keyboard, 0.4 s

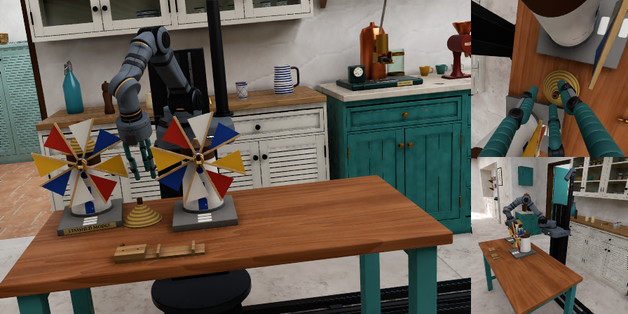R -323 421 1588, 3 95 32, 86 14 -50, 43. Base. Camera 583, -2 24 97, 100 9 0

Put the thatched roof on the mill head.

> a18 f34 w3 i5 e3
